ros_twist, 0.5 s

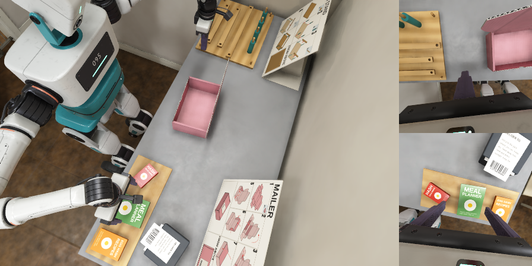R 394 -383 102, 0 1 -100, 4 -100 -1, 122. L 431 329 161, 0 0 -100, 7 -100 0, 0. Base. Camera 629 -389 959, -9 37 -92, 94 34 5

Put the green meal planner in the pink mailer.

right_twist: {linear: {x: 0.000, y: -0.033, z: -0.034}, angular: {x: 0.00, y: 0.00, z: 0.00}}
right_gripper: {position: 0.122}
left_twist: {linear: {x: 0.000, y: 0.000, z: 0.000}, angular: {x: 0.00, y: 0.00, z: 0.00}}
left_gripper: {position: 0.000}
cmd_vel: {linear: {x: 0.000, y: 0.000}, angular: {z: 0.000}}
